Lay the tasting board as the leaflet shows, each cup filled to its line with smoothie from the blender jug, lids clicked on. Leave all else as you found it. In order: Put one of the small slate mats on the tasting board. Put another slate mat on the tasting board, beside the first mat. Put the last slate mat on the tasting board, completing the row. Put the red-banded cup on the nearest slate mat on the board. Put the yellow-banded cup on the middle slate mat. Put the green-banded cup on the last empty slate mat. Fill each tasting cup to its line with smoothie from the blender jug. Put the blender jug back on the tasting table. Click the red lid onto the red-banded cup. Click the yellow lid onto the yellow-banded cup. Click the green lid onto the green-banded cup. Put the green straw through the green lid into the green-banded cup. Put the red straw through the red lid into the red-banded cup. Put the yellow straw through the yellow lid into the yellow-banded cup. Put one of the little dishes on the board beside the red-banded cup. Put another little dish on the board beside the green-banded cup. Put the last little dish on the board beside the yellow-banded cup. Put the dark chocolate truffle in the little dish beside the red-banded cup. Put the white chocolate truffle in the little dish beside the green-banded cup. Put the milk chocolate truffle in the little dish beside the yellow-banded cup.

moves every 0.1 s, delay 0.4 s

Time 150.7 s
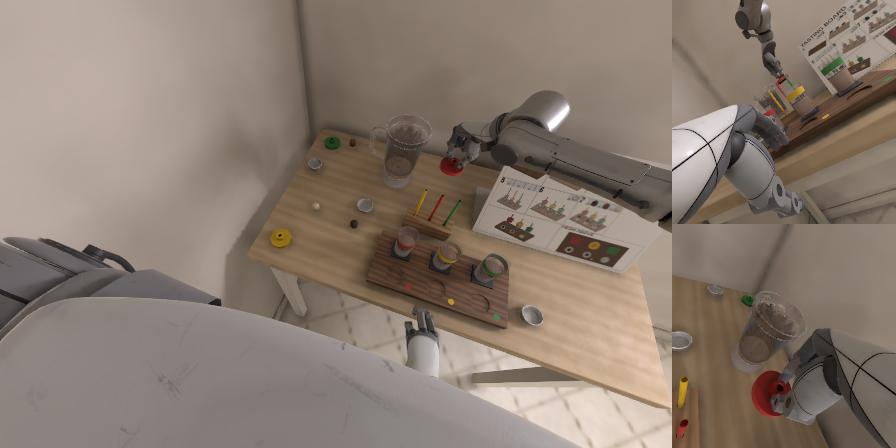C558 R581628381500600501462499593006t516535633i518567635m507548568r489546561e633566281 L553675281506582557491557419069t512492634i526407635m507407636r489457571e463642254 E521558

R466499455t502517494e502511492
R466506455499500500500e500515493
R468514457499501500500e496522494
R473524464e493528493
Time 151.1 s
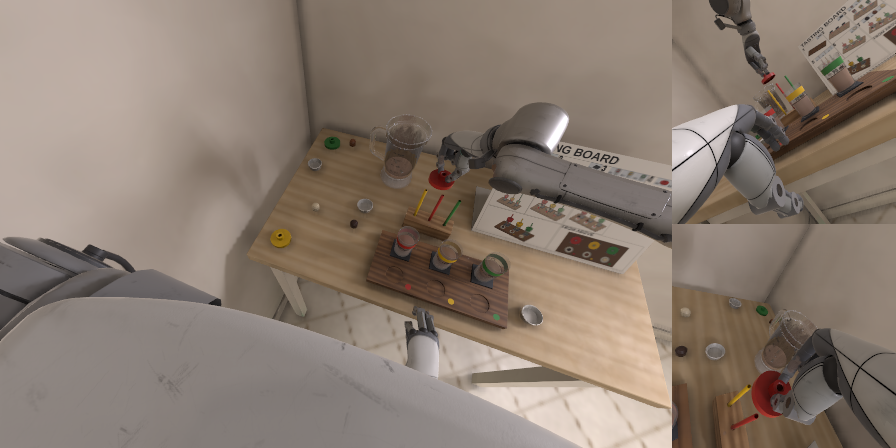C558 R568623363500600501464499593006t516535633i518567635m507548568r489547560e637568274 L553675281506582557491557419069t512492634i526407635m507407636r489457571e463642254 E521558

R479532474e491531492
R487532485e492527492
R494526493e495519493
R497515497e498509496
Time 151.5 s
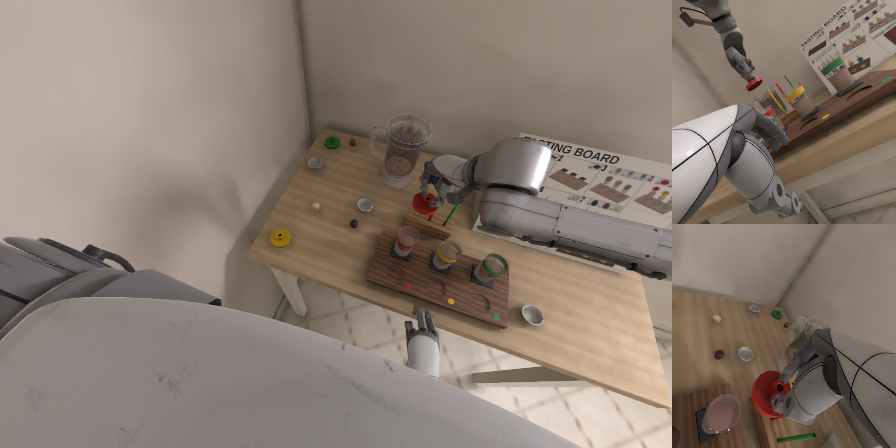C558 R555625345500600501465499594006t516536633i518567635m507548568r489547560e637574271 L553674281506582557491557419069t512492634i526407635m507407636r489457571e463642254 E521558

hold
hold
hold
R500505499500501500500
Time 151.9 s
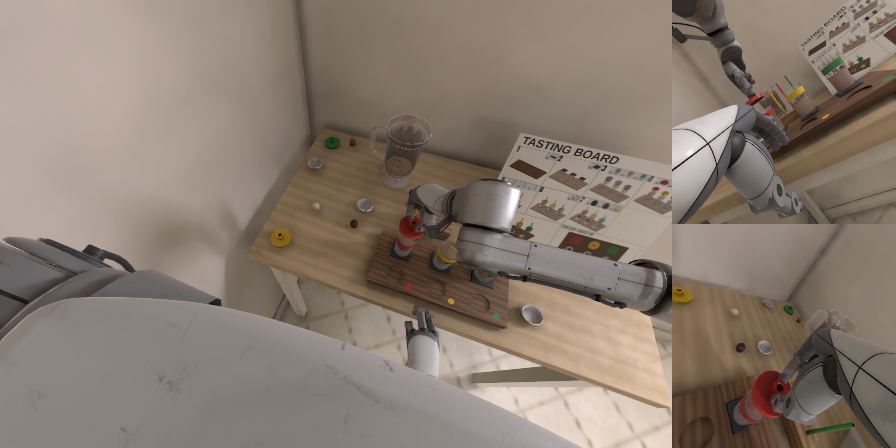C558 R550638338500600500465500594006t516535633i518567635m507548568r489547560e634586268 L553674281506582557491557419069t512492634i526407635m507407636r489457571e463642254 E521558

R501512499
R500514499
R499512500
R498510500
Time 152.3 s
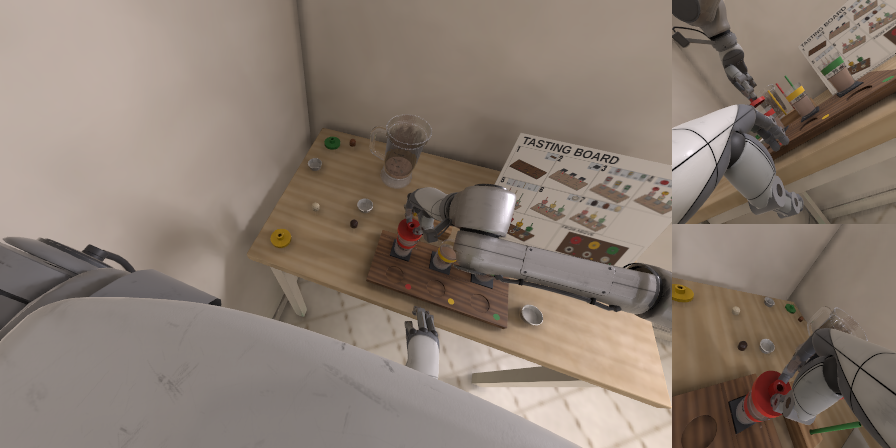C558 R550639337500600500465500594006t516535633i518567635m507548568r489547560e634586267 L553674281506582557491557419069t512492634i526407635m507407636r489457571e463642254 E521558

R498509500
R499507499
R499506499
R499507499
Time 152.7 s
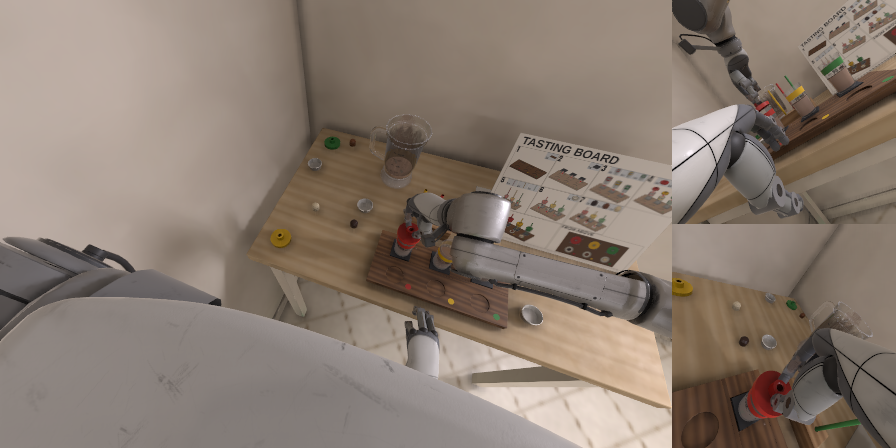C558 R550645337500600500466500594006t516536633i518567635m507548568r489547560e633590265 L553674281506582557491557419069t512492634i526407635m507407636r489457571e463642254 E521558

R499507499
R499507499
hold
R499504499
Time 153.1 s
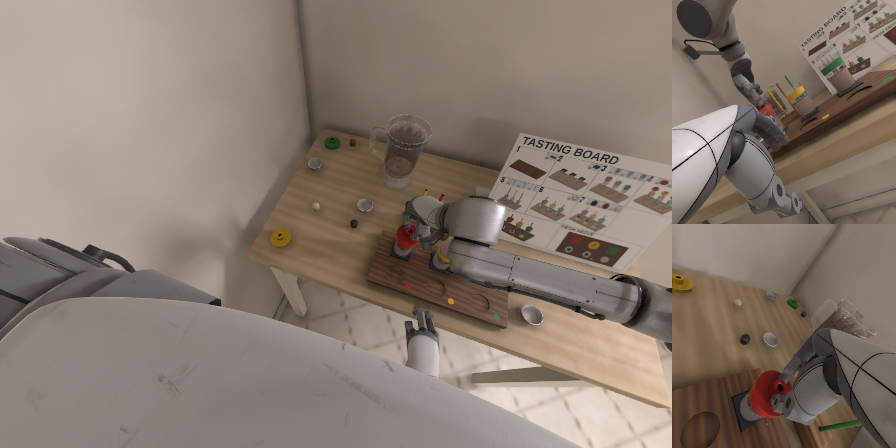C558 R550647338500600500466500594006t516535633i518566635m507548568r489547560e633592265 L553674282506582557491557419069t512492634i526407635m507407636r489457571e463642255 E521558

R499501499
R499499499
R499498499
hold
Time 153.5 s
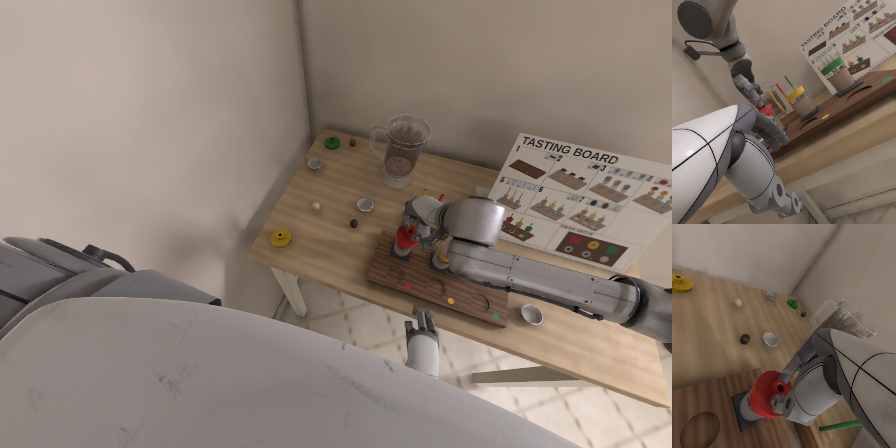C558 R550648338500600501466499594006t516535633i518566634m507548568r489547560e632592265 L553675282506582557491557419069t512492634i526407635m507407636r489457571e463642255 E521558

hold
hold
hold
R498499499
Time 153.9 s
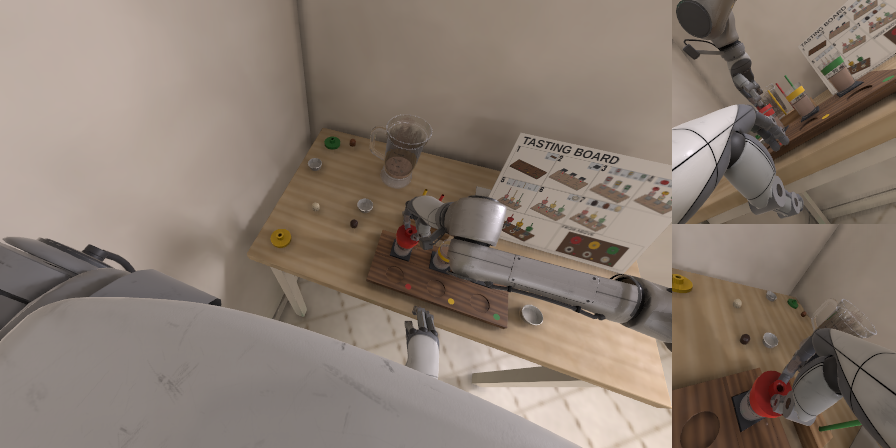C558 R550647338500600500466500594006t516535633i518566635m507548568r489547560e633591265 L553674282506582557491557419069t512492634i526407635m507407636r489457571e463642254 E521558

R498498499t502509498i501492498
R498497499t500499500i500499500
R499495499i500501500
R499495499
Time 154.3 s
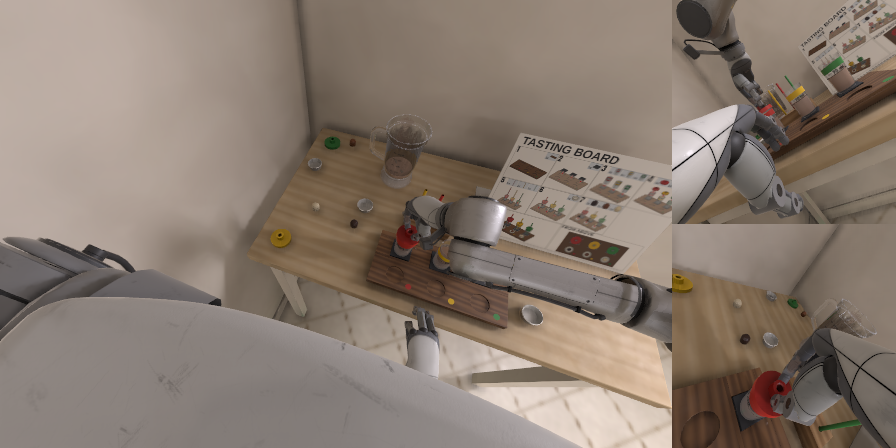C558 R550647337500600500466500594006t516535633i518566635m507548568r489547560e633591265 L553674281506582557491557419069t512492634i526407635m507407636r489457571e463642254 E521558

R499496500t500500499i500501500
Rt500499500
R499494500t499495500i500505500m500500501r500500501
R498485499t499492501i500508500m500499506r500498505
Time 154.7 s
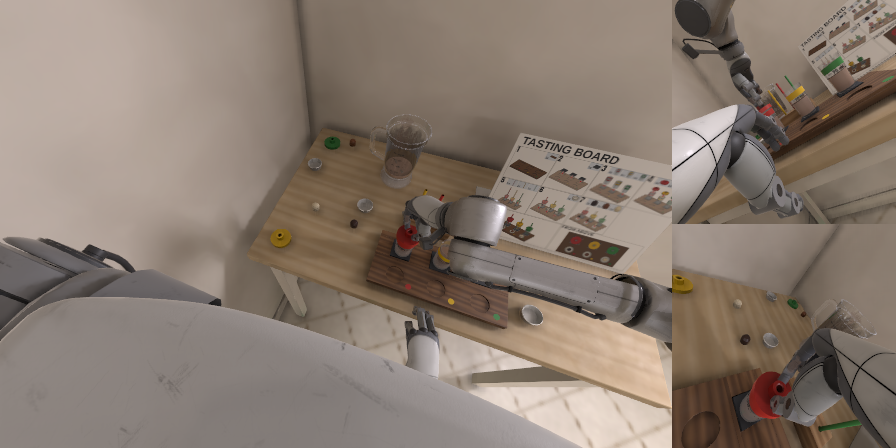C558 R550646337500600500466500594009t516533634i517568635m507548568r489547560e633591265 L553674281506582557491557419069t512492634i526407635m507407636r489457571e463642254 E521558

R491478500500498500500i499507500r500499505e501487511
R479477502500496500500m499500507r500499506e495487520
R465485504500494500500t500498500i499502500m499500506r500499505e484495528
R452497506500492500500m500500505r500498505e473506532
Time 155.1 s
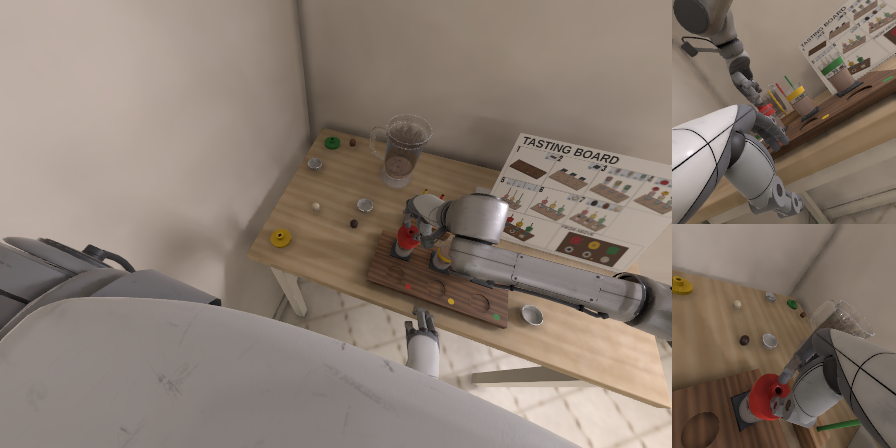C558 R550645337500600500466500594012t515531633i517570635m507548568r489547560e633590265 L553674281506582557491557419069t512492634i526407635m507407636r489457571e463642254 E521558

R445507507500491500500e466512532
R445513506500490500500
R445514506500490500500m500500501r500500501
R446514506501490500500
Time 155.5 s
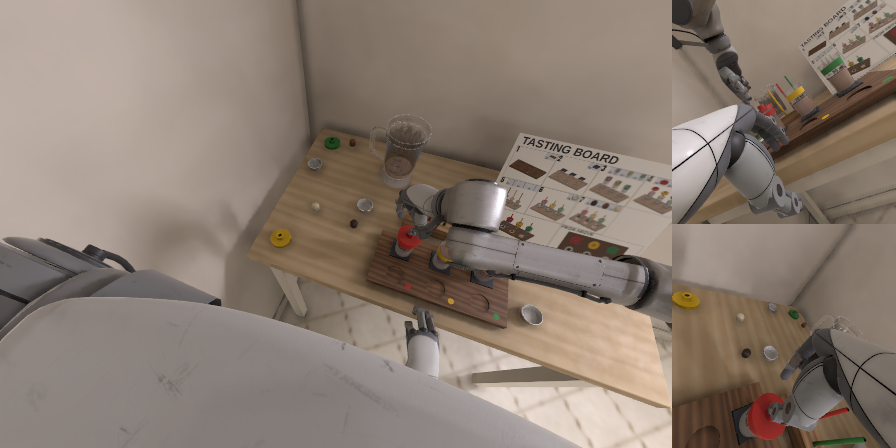C558 R542637338500600500461500592021t514525634i517577635m507547577r489545568e630586273 L553674282506582557491557419069t512492634i526407635m507407636r489457571e463642255 E521558

R445514506501489500500
R445515506500489500500e458506523
R445515506500489501500e457504522
R445514506501489501500e457504519
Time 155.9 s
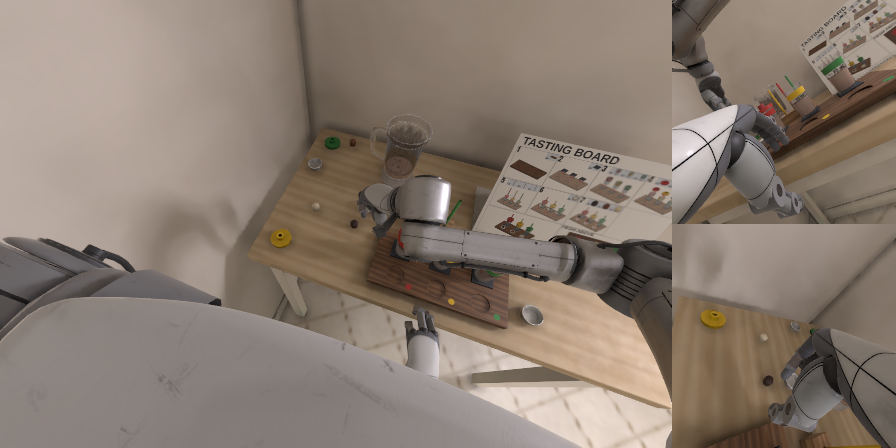C558 R520642341500600499448501586022t514524634i516578635m507547580r489544571e615592285 L553674281506582557491557419069t512492634i526407635m507407636r489457571e464642254 E521558

R446514506501490501500e455504516
R446514506501490501500e453502514
R447514506501491501500
R450513506501492501500
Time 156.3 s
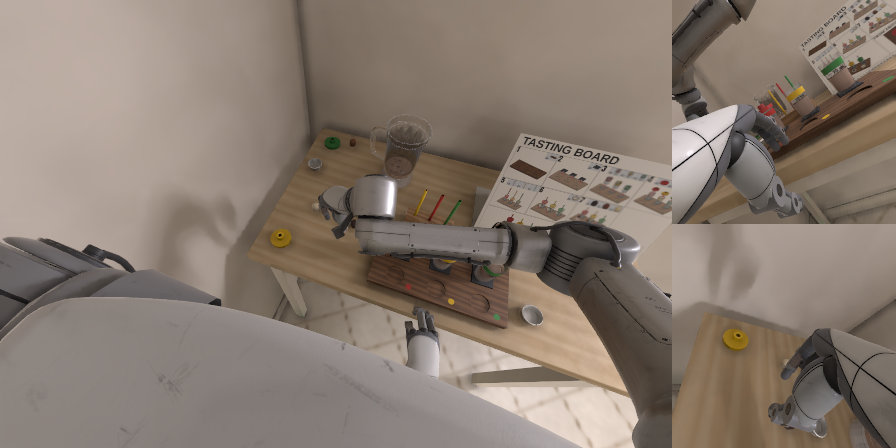C558 R497648344501600499435501576022t514524634i516578635m507547580r489544571e597595295 L553674281506582557491557419069t512492634i526407635m507407636r489457571e464642254 E521558

R456512505501493501500e458496508
R466509504501495501500e468488510
R479505502501497501500e480488508
Re492495504
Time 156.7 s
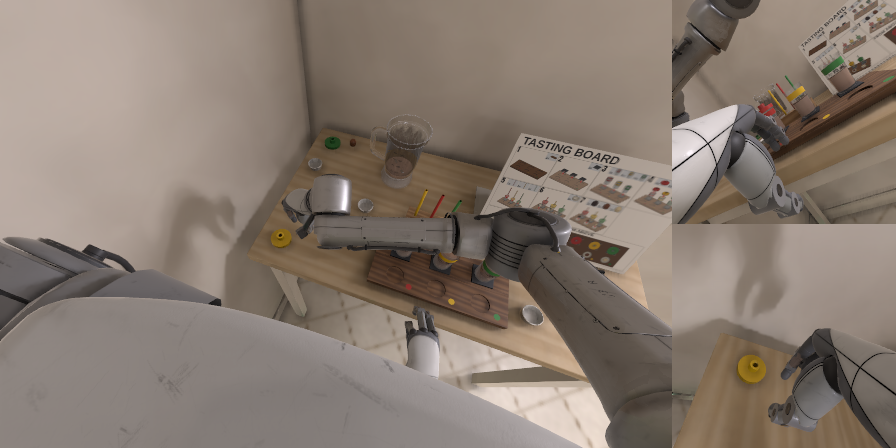C558 R474655346501600499425501566022t514524634i516578635m507547580r489544571e576595302 L553674281506582557491557419069t512492634i526407635m507407636r489457571e464642254 E521558

hold
R501499499
R500499499500500500500
hold
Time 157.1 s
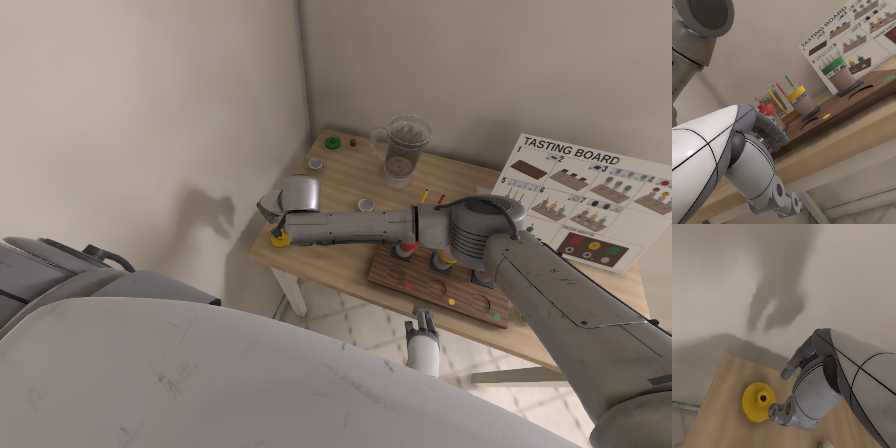C558 R460659348500600500420501560022t514524634i516578635m507547580r489544571e562592305 L553674281506582557491557419069t512492634i526407635m507407636r489457571e464642254 E521558

hold
R500509500e498499500
R501519500e495499501
R501523500e494503498
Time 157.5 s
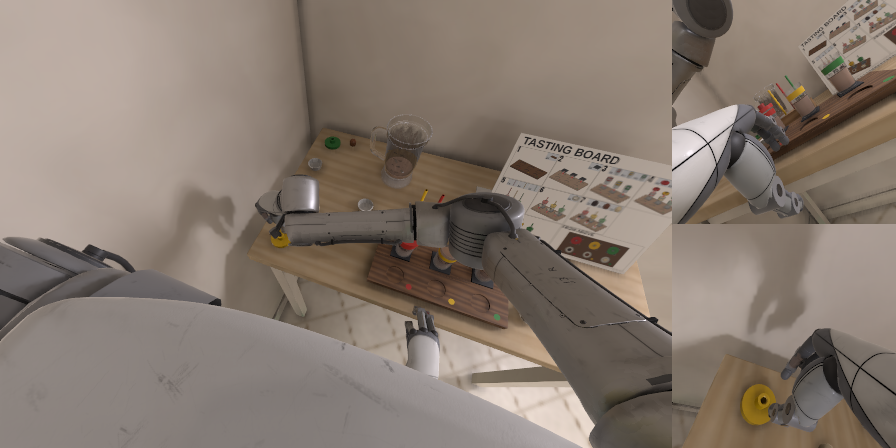C558 R459659348500600500420500560022t514524634i516578635m507547580r489544571e562591305 L553674281506582557491557419069t512492634i526407635m507407636r489457571e464642254 E521558

R500523500e494509495
R500520500
R500516499
R500508499
